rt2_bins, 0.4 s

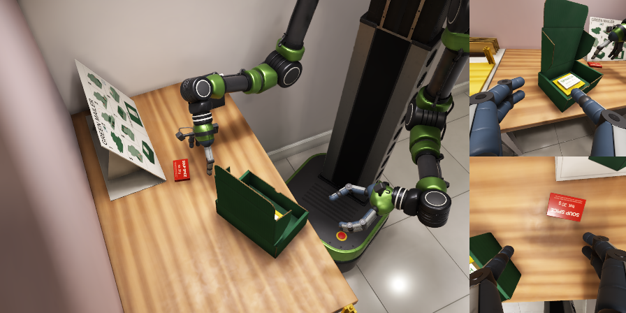R 565 -274 102, 12 -5 -99, -41 -91 0, 108, tips 0 -63 145, 12 62 147, -12 62 147. L 492 186 168, 73 -60 -32, -64 -77 1, 72, tips 0 45 145, 12 -44 147, -12 -44 147. Base. Camera 1113 364 1158, -46 -41 -79, -66 75 -1

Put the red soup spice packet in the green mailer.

0 150 90 117 129 128 89 35 128 128 128 128 128 128 128 128 128 128 128 128 128 128 128 108 128 128 128 128 128 128 128 128 128 128 128 128
